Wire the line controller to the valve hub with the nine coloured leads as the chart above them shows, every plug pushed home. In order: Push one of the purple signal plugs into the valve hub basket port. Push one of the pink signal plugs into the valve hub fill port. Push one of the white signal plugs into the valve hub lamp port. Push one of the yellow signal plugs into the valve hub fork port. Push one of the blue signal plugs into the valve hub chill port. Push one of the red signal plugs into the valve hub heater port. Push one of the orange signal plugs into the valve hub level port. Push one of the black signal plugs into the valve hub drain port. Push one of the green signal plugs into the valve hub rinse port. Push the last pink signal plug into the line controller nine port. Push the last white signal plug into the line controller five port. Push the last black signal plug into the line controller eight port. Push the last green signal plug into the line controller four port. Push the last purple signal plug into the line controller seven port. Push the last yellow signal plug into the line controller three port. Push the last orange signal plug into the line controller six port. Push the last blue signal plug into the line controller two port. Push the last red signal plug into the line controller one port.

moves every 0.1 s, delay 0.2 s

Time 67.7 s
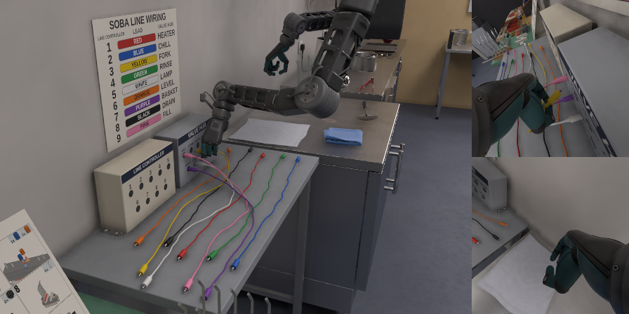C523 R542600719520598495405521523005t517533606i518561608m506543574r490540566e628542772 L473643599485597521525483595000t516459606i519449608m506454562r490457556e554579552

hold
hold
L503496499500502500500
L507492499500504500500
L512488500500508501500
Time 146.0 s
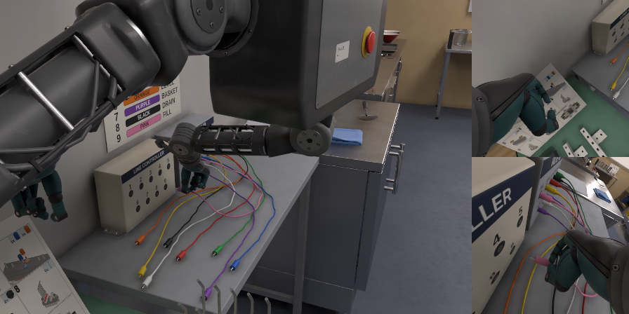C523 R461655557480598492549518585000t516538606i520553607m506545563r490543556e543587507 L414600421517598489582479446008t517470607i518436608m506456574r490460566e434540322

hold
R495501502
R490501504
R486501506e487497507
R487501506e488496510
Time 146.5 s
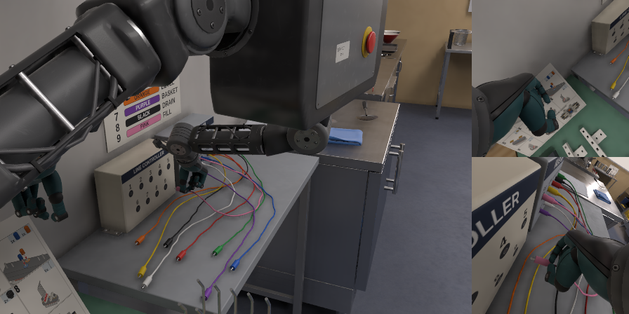C523 R459655558480598492549517585000t516538606i520553607m506545563r490543556e541586508 L415600421518598489582479446008t517470607i518436608m506456574r490460566e434540322

R490501506e490495511
R491500504e492496509
R492500503e493497506
R494500502e493498503
R493499501e493498501
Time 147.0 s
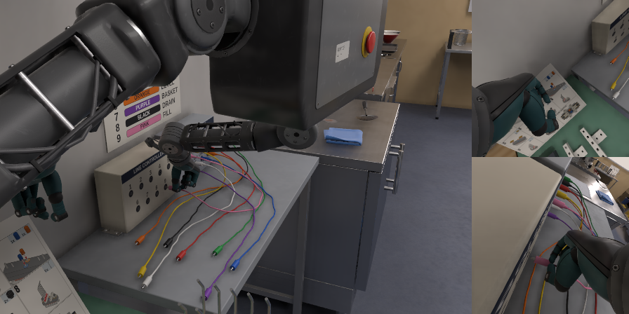C523 R453656561480598492549517585000t516538606i520553607m506545563r490543556e535584512 L414600421517598489582479446008t517470607i518436608m506456574r490460566e434540322

R491498500
R488496501
R486494503
R486493503
R487494503e494496507
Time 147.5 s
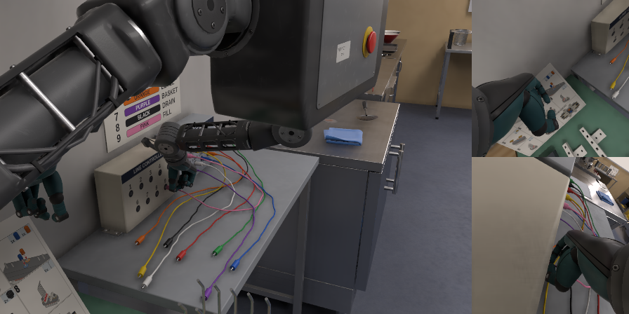C523 R451656561481598492550517585000t516539606i519554608m506545563r490543556e532584513 L415600421518598489582479446008t517470607i518436608m506456574r490460566e434540322

R488496502
R489496502
R488497502
hold
R491497502
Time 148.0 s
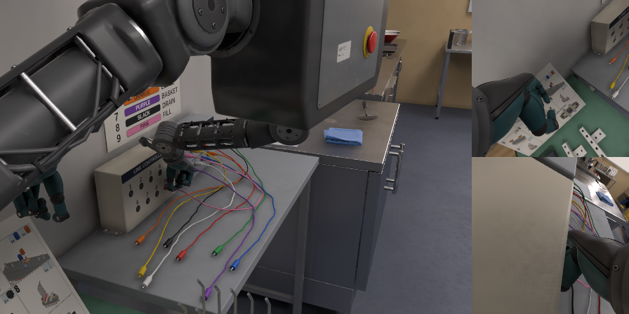C523 R450655562481598492550517585000t516539606i519555608m506545563r490543556e530583515 L415600421518598489582479446008t517470607i518436608m506456574r490460566e434540322

R495498501
R499499500
R503501499500500501500
R503501498
R503501499
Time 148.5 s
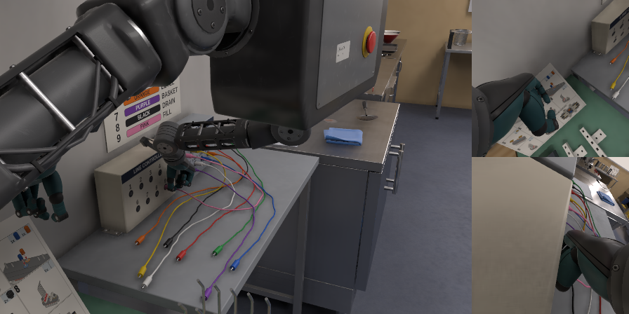C523 R450656562480598492549517585000t516539606i519554608m506545563r490543556e531583515 L415600421518598489582479446008t517470607i518436608m506456574r490460566e434540322

hold
hold
R501500499t502510494i501489494m500500501
R500500500t501503498i500497497m500499505r500498504
Rt500495500i498506499m500499509r500497507
Rt500491502i497509500m500501507r500499506
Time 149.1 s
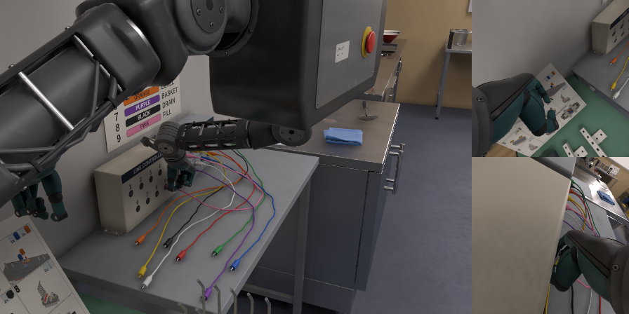C523 R451656561480598492549517585000t517539606i521554608m506545563r490543556e532583514 L414600421518598489582479446008t517470607i518436608m506456574r490460566e434540322

Rt500491502i498510501m500500506r500499506
R501499500t500495500i499505501m500500502
R502493499m500500502
R504487497t500499499i500501500m500499501r500500501
R508481489500497500500
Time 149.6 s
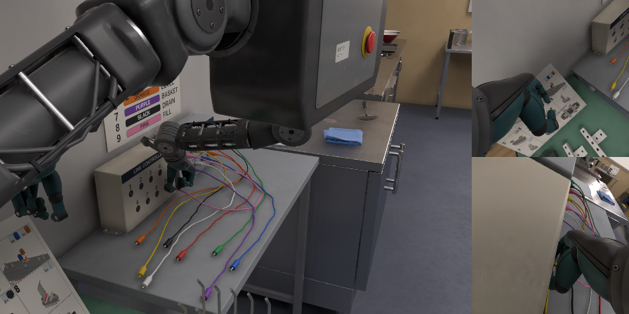C523 R451655561480598492549517585010t517530608i518564608m506544573r490540565e532583514 L414600421518598489582479446008t517470607i518436608m506456574r490460566e434540322

R510479478501494501500
R509481461501487502500e533505494
R505483448501480503500e536503494
R502487441501472503500e536501496
R499490439502468504500e533499498
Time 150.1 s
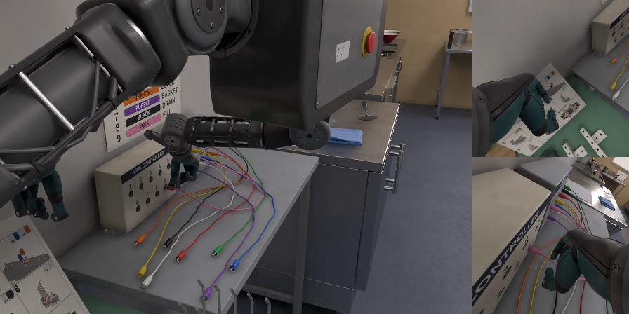C523 R454646550479597491538517591011t517529607i518565608m506543574r490540566e542585513 L414600421518598489582479446008t517470607i518436608m506456574r490460566e434540322

R497494438502466505500e529498501
R495495438502466505500e523496503
R494498438501466505500e517496504
R493499438501466505500e511496505
R493503438501466505500e506497505
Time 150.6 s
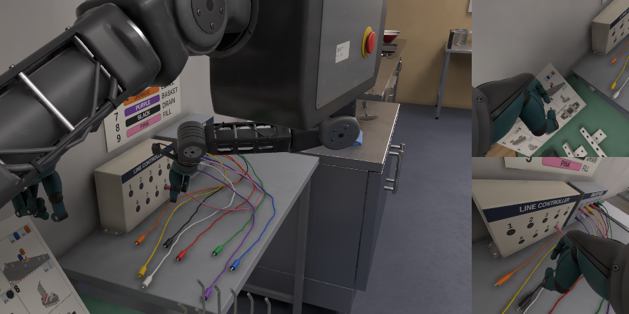C523 R453642519480596483482514597011t517529607i518565608m506543574r490540566e557585512 L414600421518598489582479446008t517470607i518436608m506456574r490460566e434540322

R492505439502466505500e501498505
R491508439502465505500e495500505
R491512441502465505500e490500505
R492517447501466505500e486499507
R493522455501467505500e482498510
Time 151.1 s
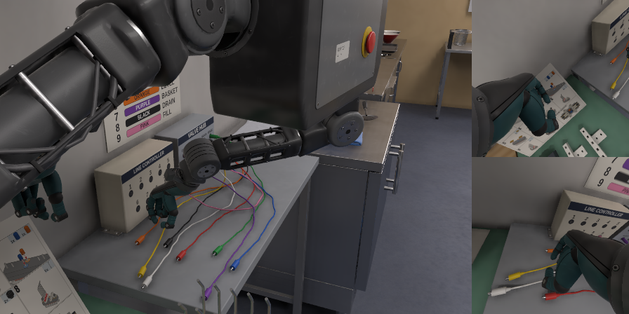C523 R449644487485596475429507570011t517529607i518565608m506543574r490540566e559583514 L414600421518598489582479446008t517470607i518436608m506456574r490460566e434540322

R494524470501471504500
R496523484501477503500
R498515495500487502500
R499507500
hold
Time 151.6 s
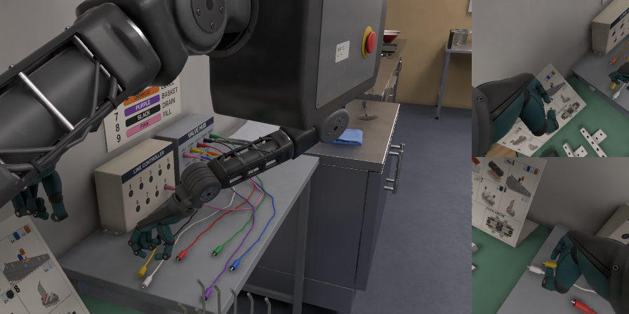C523 R447655470492596472404500528011t517529607i518565608m506543574r490540566e551583518 L414600421517598489582479446008t517470607i518436608m506456574r490460566e434540322

hold
hold
hold
R504510511t500501500i500499500
R508519521500501500500t500503499i500497499r500500499
R508525522t500501500i500499500r501500500
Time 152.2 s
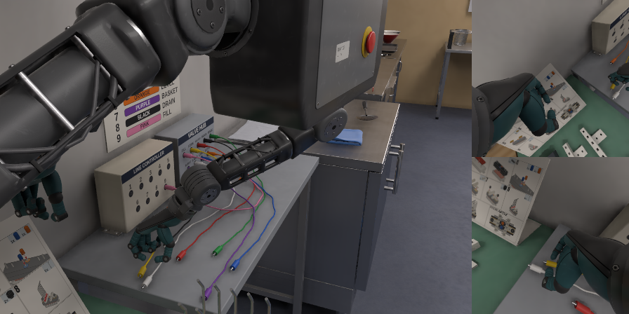C523 R446656470492596472404500526011t517529607i518565608m506543574r490540566e550582519 L414600421518598489582479446008t517470607i518436608m506456574r490460566e434540322

R504522512500501500500i500499500r500500501
R501516504r500500501
R500509499m500500501
R499504494
R497501488
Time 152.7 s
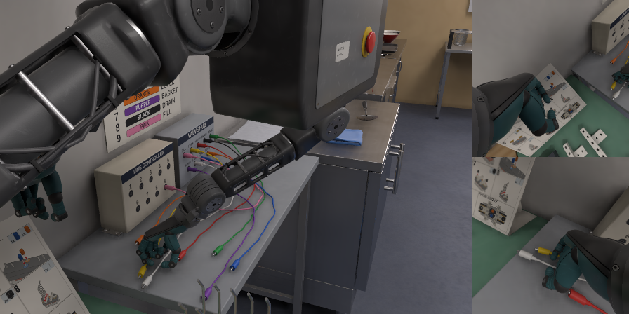C523 R449665477492596472404500528008t517530607i518564608m506543574r490540566e552582520 L414600421517598489582479446008t517470607i518436608m506456574r490460566e434540322

R496500484
R495500484
R495500484
R496500485t501505500i501495500e494503492
R498501490
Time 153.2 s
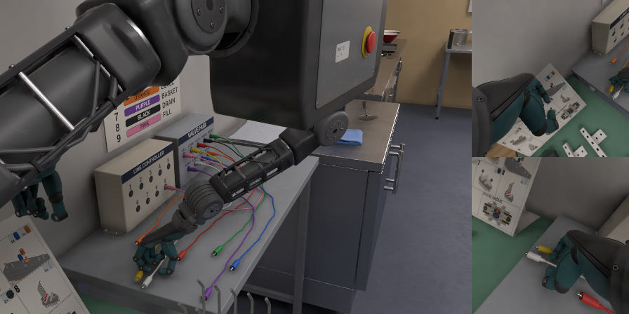C523 R448666472492596472404500528008t517530607i518564608m506543574r490540566e550584515 L414600421518598489582479446008t517470607i518436608m506456574r490460566e434540322

R499502497t500504500i500495500
R500502500t500502500i501495500
Ri501495500
Rt500502500i501495500
R500499500t500498499i500499499
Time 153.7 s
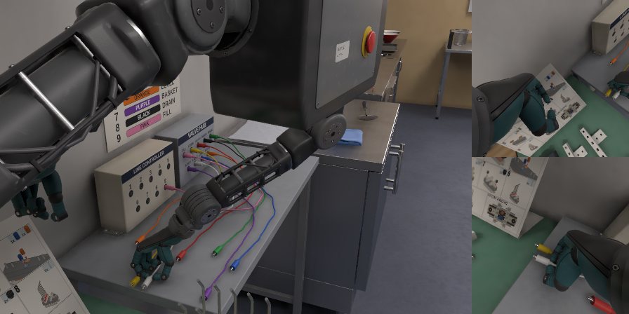C523 R446667468492596472404500528001t518535607i518558608m506543574r490540566e548585513 L414600421518598489582479446008t517470607i518436608m506456574r490460566e434540322

R500496500t500503497i500496497m500500499r500500499
R500493500t501507496i501492496m500500497r500500497
R500488500
R500485500t501505498i501495498m500500497r500500497
R500488500m500500497r500500497
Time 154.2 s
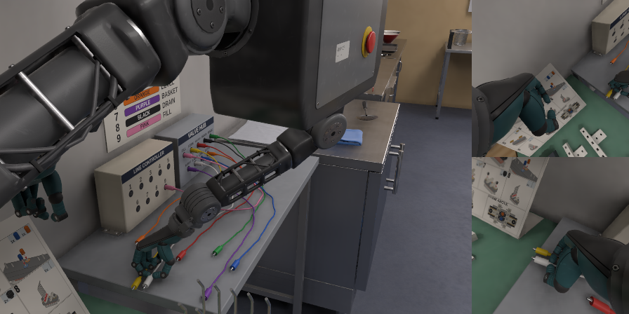C523 R446666468492596472404500528000t518536605i519554607m507543574r490540566e549585513 L414600421518598489582479446008t517470607i518436608m506456574r490460566e434540322

Ri501495497m500500497r500500497
Rt500506497m500500497r500500497
hold
Rm500500497r500501497
R500494502500503500500
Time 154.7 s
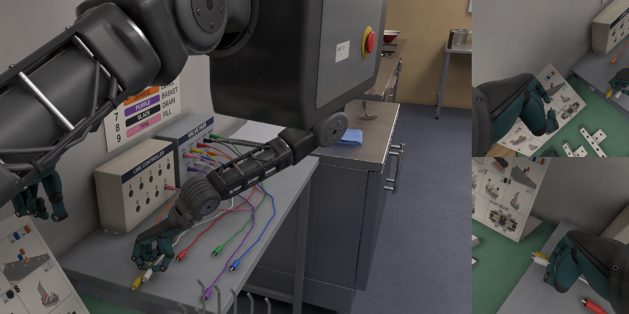C523 R446661468492596472404500528000t518536606i519553608m507543568r490540560e550584515 L414600421518598489582479446008t517470607i518436608m506456574r490460566e434540322

R502483506499506500500m500500497r500501498
R505474516499512499500
R508470529498519498500m500501498r500501499e522496504
R511473540498524498500i501494497e524495504
R512478546498526498500t501508496i501493496m500501499r500501499e524495503
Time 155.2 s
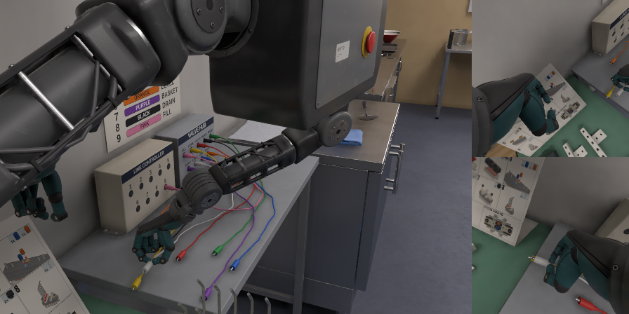C523 R447655471490595472407501536000t517536606i519553607m507543564r490541557e553584515 L414600421518598489582479446008t517470607i518436608m506456574r490460566e434540322

R512483548498526498500t501509496i502492496m500501499r500501499e522496501
R512486549498525498500t501511495i502491495e518496501
R512489550498525498500t502512494i502489494e515496501
R512492551498526497500t502513493i500488493e512496500
R512493550498526497500e509498499
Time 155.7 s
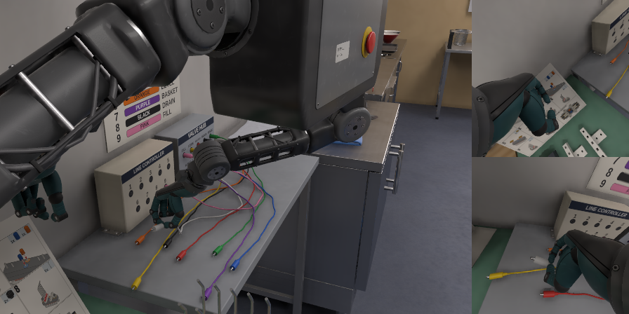C523 R453644493481595474430506572000t517537606i521552608m507545563r490543556e565581516 L414600421518598489582479446008t517470607i518436608m506456574r490460566e434540322

R511494550498525498500e506499499
R511495551498525498500t502512494i502490494e503500499
R511496551498526498500t502511494i501491494e500500499
R510498551498526498500t502509495i502492495
R509498551498525497500t502508496i502493496
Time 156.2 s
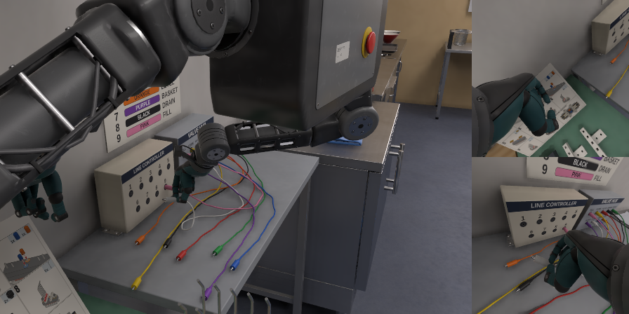C523 R459640519474595480468511594000t517537607i519552608m507545563r490543556e569580517 L414600421518598489582479446008t517470607i518436608m506456574r490460566e434540322

R508499551498525497500t501507497i501494497
R507499551498525498500
R505501549498525498500e481504502
R502501546499523498500i501494496e477503505
R498502539499519498500
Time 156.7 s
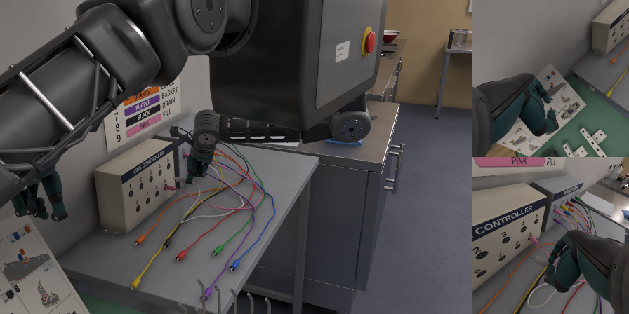C523 R463640545470595488513516598000t517536607i519552608m507545563r490543556e565582516 L414600421517598489582479446008t517470607i518436608m506456574r490460566e434540322

R494502530499514498500
R491502521499509499500
R488501512
R491501506
R495500502
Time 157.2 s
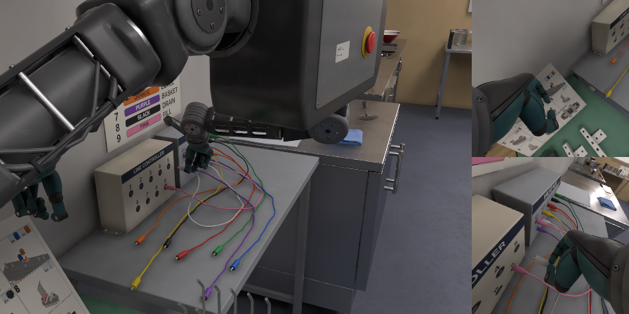C523 R463640562470595494541518590000t517536607i519552608m507545563r490543556e554583518 L414600421517598489582479446008t517470607i518436608m506456574r490460566e434540322

hold
hold
R496501502500500498500
R492502504499500497500
R490501504
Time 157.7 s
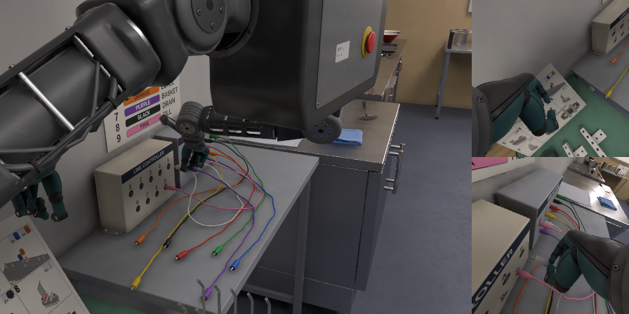C523 R460641565470595495542518589000t517536607i519552608m507545563r490543556e551583518 L414600421518598489582479446008t517470607i518436608m506456574r490460566e434540322

R492501503
R493501503
R492500503
R491496503
R491495502
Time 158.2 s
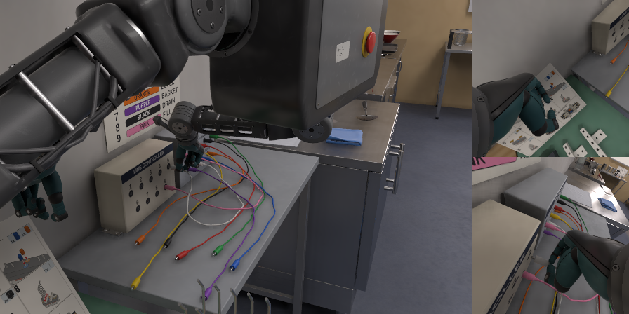C523 R455641567473596494543518589000t517536607i519552608m507545563r490543556e545583519 L414600421518598489582479446008t517470607i518436608m506456574r490460566e434540322

R492495502t502509495i502492495
Rt503510495i502491494
Rt503511494i502489493
Rt502512493i500488492
Rt503513492i502487491
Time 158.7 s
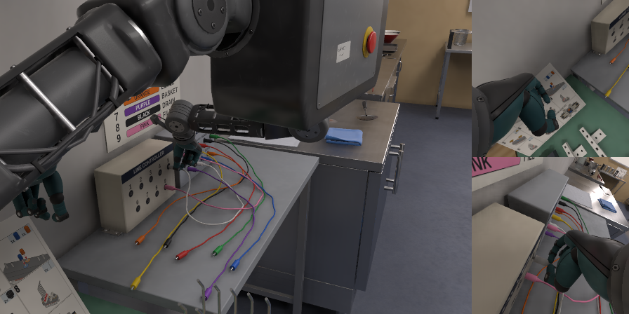C523 R454641567474596494543518588000t517537607i520553609m507545563r490543556e542582519 L415600421518598489582479446008t517470607i518436608m506456574r490460566e434540322

Rt503514492
R494497501
R492495502
R490494503
R489493503
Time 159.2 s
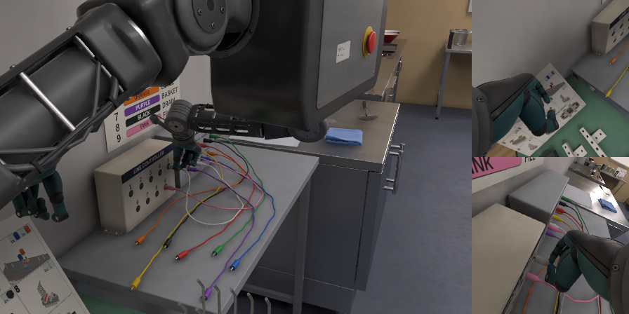C523 R454640567474596494543518588000t516537607i519553609m507545563r490543556e542582519 L415600421518598489582479446008t517470607i518436608m506456574r490460566e434540322

R489494502
R489496502
R490497501
R490497502
R490497503
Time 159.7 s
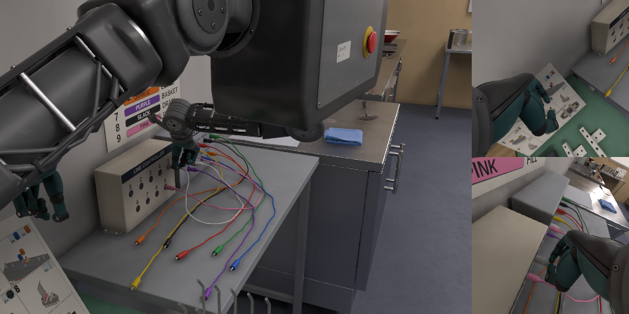C523 R453640567474596494543518588000t516538607i519554609m507545563r490543556e541582519 L415600421518598489582479446008t517470607i518436608m506456574r490460566e434540322

R493497502
R496498501
R500499500
R504500500
R504501499
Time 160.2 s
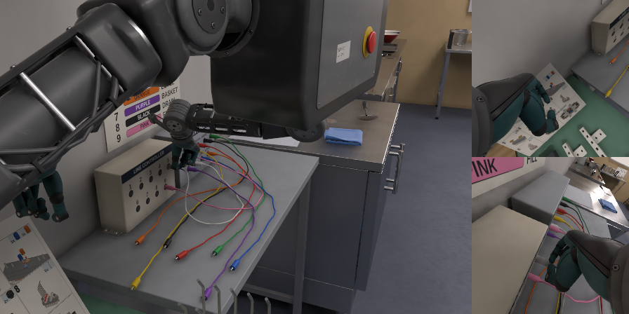C523 R453640568473596494543518588000t516538607i519554609m507545563r490543556e541582519 L415600421518598489582479446008t517470607i518436608m506456574r490460566e434540322

Rt502511494i502488492
Rt502512492i502487491
Rt502513492i502486491
hold
R502500500t502511493i502489492m500500501r500500501
R501500500t501504497i500498496m500499505r500498505
R500499500t500496499i499508498m500498508r500500507
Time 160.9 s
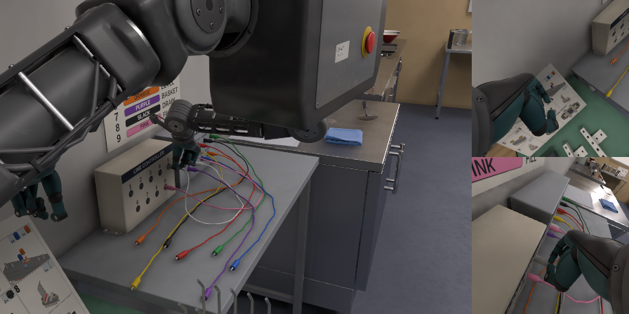C523 R453640567473596494543518589000t517537607i520553609m507545563r490543556e542583519 L414600421517598489582479446008t517470607i518436608m506456574r490460566e434540322

Rt500493501i498511500m500500506r500498508
Rt500492502i499511501m500500503r500498506
Rt500495500i499505500m499500502
R502496500t500499499i500501500m499500504
R503490499i500499500e505498504
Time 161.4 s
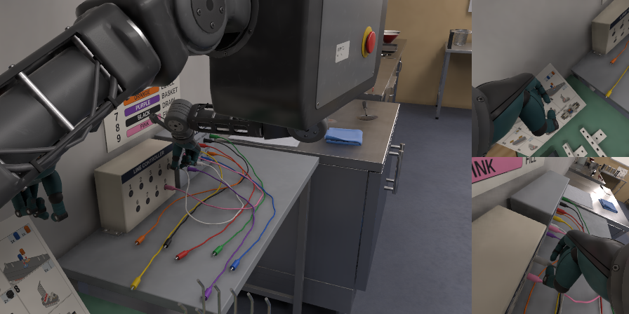C523 R453640567473596494543518589007t517531607i518563608m507544570r490541565e542583519 L414600421518598489582479446008t517470607i518436608m506456574r490460566e434540322

R506485495500499500500m500500502e511498504
R509483490500496500500m500500501
R511486480501489501500
R509489469501482502500t500501500i500499500
R506495460502474502500i500498499
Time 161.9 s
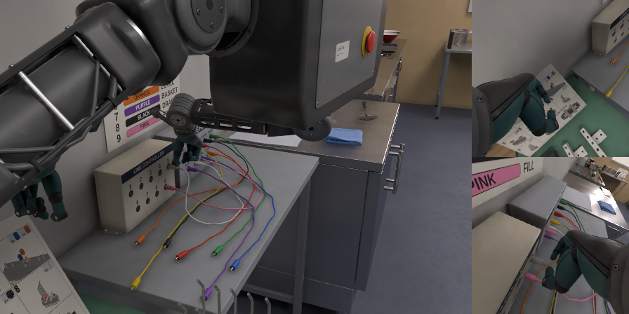C523 R455635565473596494541518590009t517530606i518564608m506544574r490540566e546582520 L414600421518598489582479446008t517470607i518436608m506456574r490460566e434540322

R501499458502469503500t501506498i501494498m500500498r500501498
R499504457502466503500t500502499i500497499m501500500r500501500e531490509
R497507458502465504500t500506498i501494498m500500498r500501498e527488512
R496510459502464504500t500499500i500499500m500500501r500500501e521488513
R495513459502464504500t500504499i501495499m500500499r500500498e515489513
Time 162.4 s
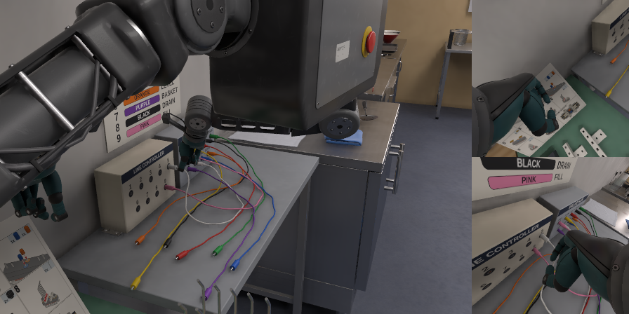C523 R457633546474595485497515599003t518534605i518560607m506543573r490541565e562580521 L414600421518598489582479446008t517470607i518436608m506456574r490460566e434540322

R494515460502464504500t500497502i500503502m500500502r500499502e509489514
R493517461502464504500i499503502e503490515
R493520463502465504500r500500502e497491516
R492523465502465504500
R493526469502464504500
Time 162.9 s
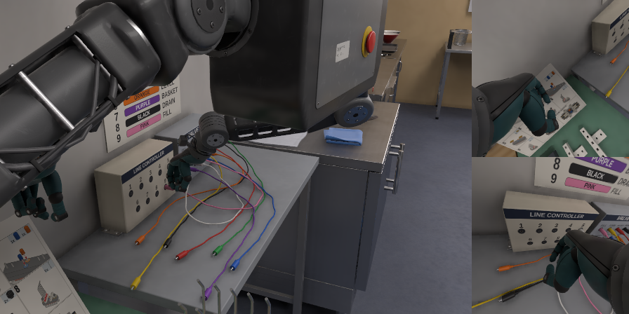C523 R455639525482595475439509578002t518534606i519560608m506543574r490540566e569574528 L414600421518598489582479446008t517470607i518436608m506456574r490460566e434540322

R493527475502464504500
R495525484502468504500
R496522492502474503500
R498515498501483502500
R499507501501492501500
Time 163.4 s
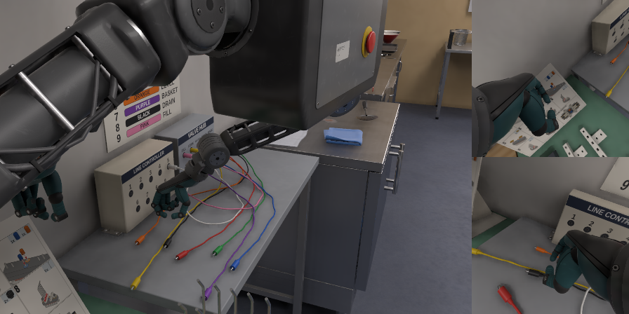C523 R452651511492595471406503534004t518533607i518561608m506543574r490540566e560570537 L414600421517598489582479446008t517470607i518436608m506456574r490460566e434540322

hold
hold
hold
hold
R500502500
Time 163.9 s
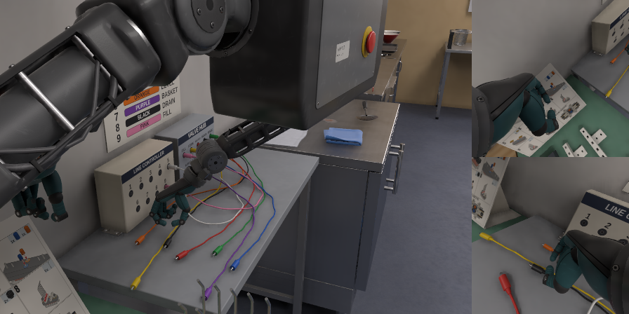C523 R452656510496596471401500514004t518533607i518561608m506543574r490540566e556568541 L414600421518598489582479446008t517470607i518436608m506456574r490460566e434540322

R501510497500503500500
R504519494500506500500
R505522493499507500500
R503519497500505500500
R500513501
R500509500
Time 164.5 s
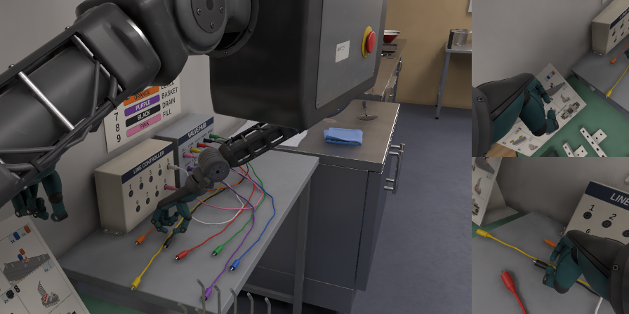C523 R453662508494596471402500520004t518533607i518561608m506543574r490540566e557572536 L414600421518598489582479446008t517470607i518436608m506456574r490460566e434540322

R505506498
R508504497
R506502498
R500501500
R498502500
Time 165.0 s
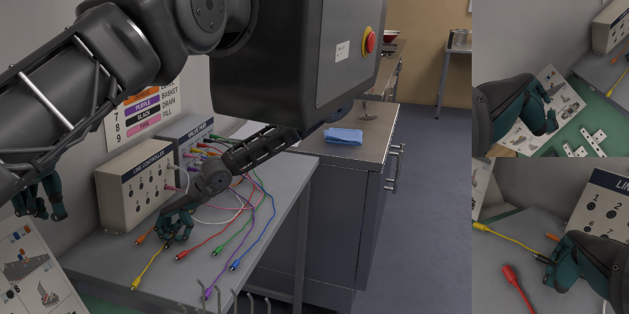C523 R455666508493596472402500522004t518533607i518561608m506543574r490540566e558574533 L414600421518598489582479446008t517470607i518436608m506456574r490460566e434540322

R499502500t500505500i501495500
R500503500
R500503500
R500503499i500496501
Rt500499499i500499500
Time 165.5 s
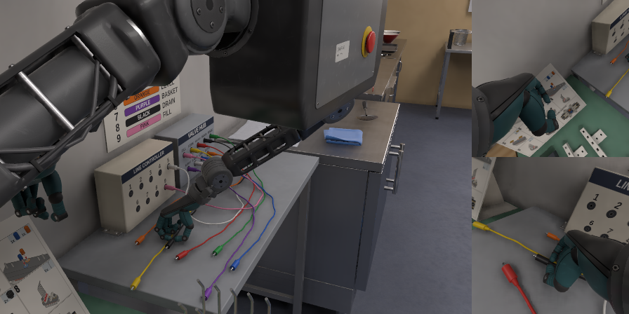C523 R454667508493596472403499522000t518536607i519557607m506543574r490540566e557574532 L414600421517598489582479446008t517470607i518436608m506456574r490460566e434540322

Rt501504496i501494497m500500498r500500497
R502502499t501510493i502490494m500500497
R502498499t501511494i502489495m500500497r500500497
R501493499m500500497r500500497
R500487499t501511494m500500497r500500497
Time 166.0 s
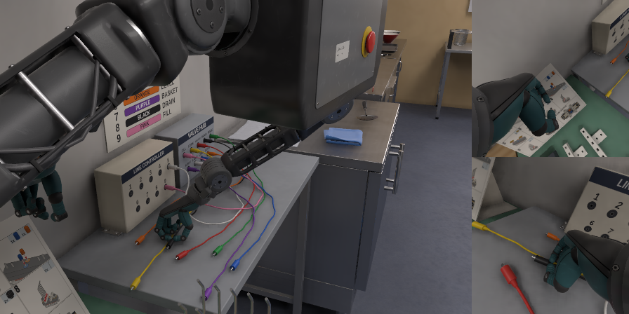C523 R454667508493596472403499522000t518537605i520555606m506543572r490540564e557574532 L414600421518598489582479446008t517470607i518436608m506456574r490460566e434540322

R499484501t501512494i502490494m500500497r500500497
R500489501m500500497r500500497
R500495500i502489494m500500497
Rm500500497r500501497
hold
